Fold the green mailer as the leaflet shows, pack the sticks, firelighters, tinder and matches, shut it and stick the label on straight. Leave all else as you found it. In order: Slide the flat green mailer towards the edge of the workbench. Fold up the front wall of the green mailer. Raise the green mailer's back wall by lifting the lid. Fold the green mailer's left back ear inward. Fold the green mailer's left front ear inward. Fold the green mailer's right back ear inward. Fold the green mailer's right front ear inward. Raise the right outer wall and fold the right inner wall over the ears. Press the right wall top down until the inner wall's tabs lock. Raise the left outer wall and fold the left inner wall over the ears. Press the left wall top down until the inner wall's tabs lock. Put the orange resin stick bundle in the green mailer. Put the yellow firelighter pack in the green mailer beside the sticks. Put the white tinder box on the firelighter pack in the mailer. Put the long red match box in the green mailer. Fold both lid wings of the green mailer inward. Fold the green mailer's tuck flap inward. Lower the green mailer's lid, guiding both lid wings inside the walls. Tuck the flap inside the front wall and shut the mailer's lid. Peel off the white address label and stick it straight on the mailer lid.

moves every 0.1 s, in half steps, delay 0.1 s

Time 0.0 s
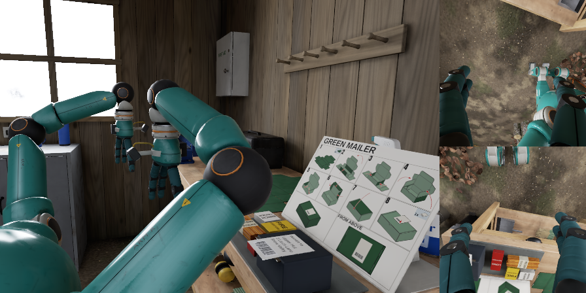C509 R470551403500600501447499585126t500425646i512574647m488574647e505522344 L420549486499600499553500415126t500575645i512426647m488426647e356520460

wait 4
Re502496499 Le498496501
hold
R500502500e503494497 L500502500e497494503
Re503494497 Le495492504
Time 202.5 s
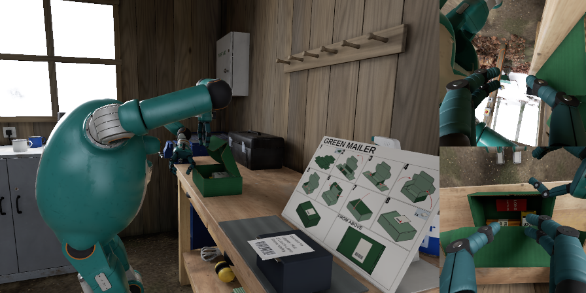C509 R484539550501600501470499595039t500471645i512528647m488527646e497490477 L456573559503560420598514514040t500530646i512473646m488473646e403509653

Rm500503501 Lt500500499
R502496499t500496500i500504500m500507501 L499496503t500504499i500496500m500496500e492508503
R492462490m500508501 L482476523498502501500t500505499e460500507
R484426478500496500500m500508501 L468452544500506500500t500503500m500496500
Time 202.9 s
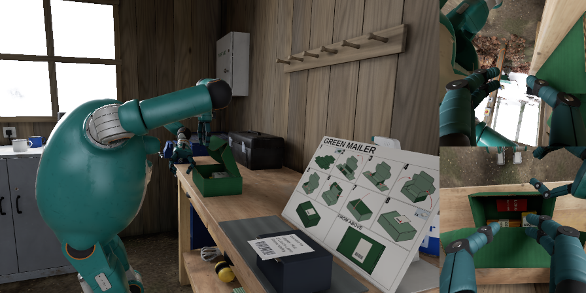C509 R484536549500600501470500595045t500469645i512530647m488531646e497488476 L455571561502560420598514514045t500532645i512470646m488470646e400510653

R485412461506482494500 L482438561501512497500
R494422445513464489500m500501500 L505436568501518497500e473488501
R509432432519448487500m500498500 L523432575501522497500e488512502
R515442425522438484500m500497500 L526430580501524497500e503526503
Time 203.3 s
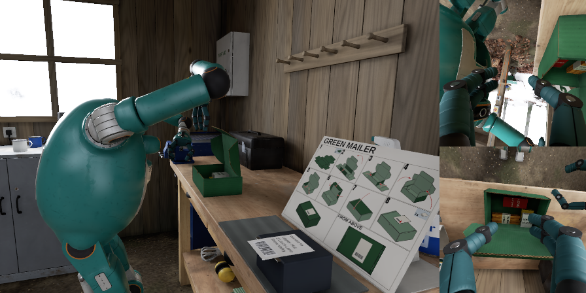C509 R482519540506599509452495588049t500468645i512532647m488535647e495482468 L454558574496561421599512504048t500533645i512469646m488468646e392505654

R520454426523434482500e497514387 L527428582501524497500e520534502
R526466431524434484500 L527428582501524497500e534542499
R537482441527432485500 L531426580501522497500e547542495
R553510455525432487500 L538436578501520497500e562536490
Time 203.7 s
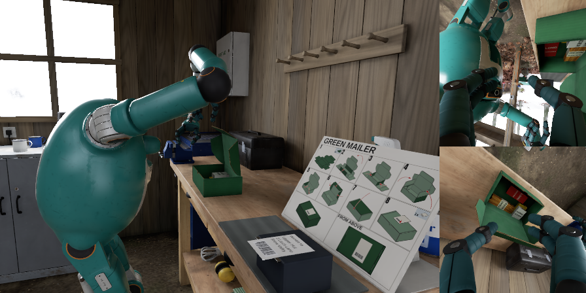C509 R489510523508593534412491546048t500467645i512532647m488532647e494488437 L460540595483562424598509485048t500533645i512469646m488468646e397514654

R567532467525432487500 L565454563503514491500
R577546477528432489500 L590474542505504484500
R582554479528432491500 L606496522504496482500
R582554481528432491500 L612508507504490482500e575506471
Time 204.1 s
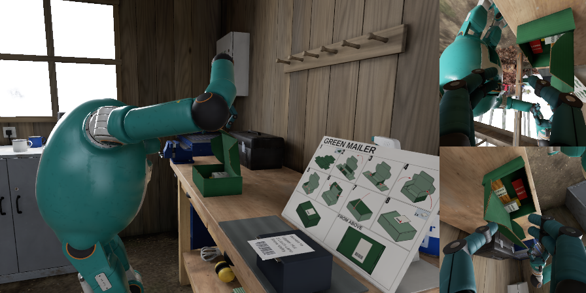C509 R504519517493584553400494495048t500467645i512532647m488532647e493507424 L477534605486565426598499480048t500533645i512469646m488468646e414518650

R581556484528432489500 L614514502506488479500e573512467
R581556484530432488500 L606516503506488479500e575534460
R583556483530432488500 L567512499504492488500e551534469
R575552486526438489500
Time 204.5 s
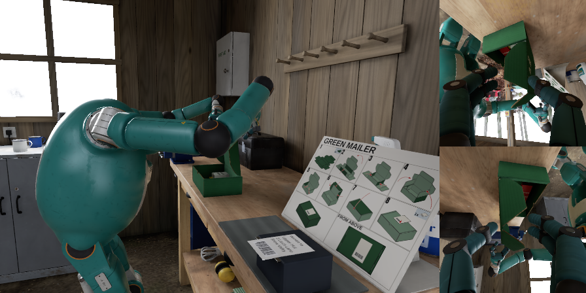C509 R522531513468573561416508446048t500467645i512532647m488532647e495522429 L497536606499569427598487487048t500533645i512469646m488468646e429523642

R544532492516462492500
hold
R500498500499498496500
L502502499
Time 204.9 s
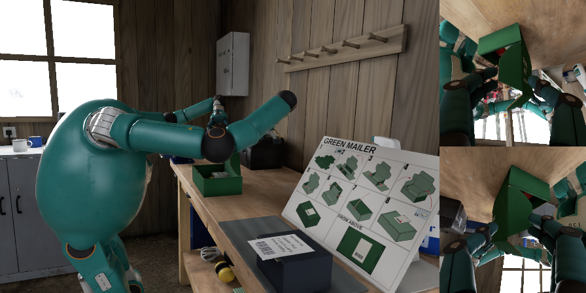C509 R527535512460570560427515434048t500467645i512532647m488532647e497524435 L498536606500569428598487488048t500533645i512469646m488468646e429523642

hold
R500500500500500500500
R500500500
L499498498
L499498498
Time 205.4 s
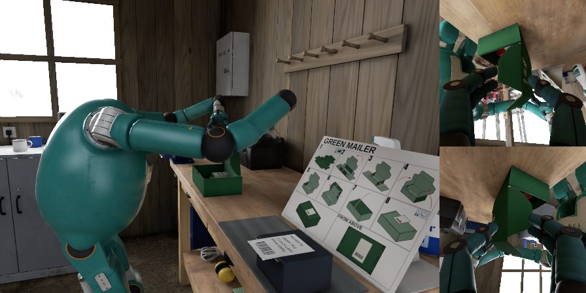C509 R528535512460570559427515433048t500467645i512532647m488532647e497524435 L498537606500569428598487488048t500533645i512469646m488468646e429523642

hold
hold
R489514512500502500500 L504510486499502498500
R478530524500504500500 L509520470
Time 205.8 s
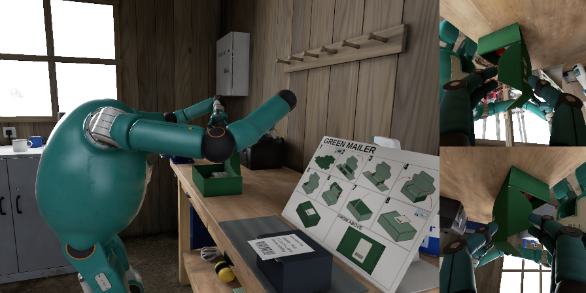C509 R527536513460570559426515434048t500467645i512532647m488532647e497525435 L498537605500569428598486487048t500533645i512469646m488468646e429523642

R478534528500504500500 L511526465500504500500
R482528527500504500500e496514495 L510524465
R482518527 L508522468500502500500
R480508530 L508516468500502500500
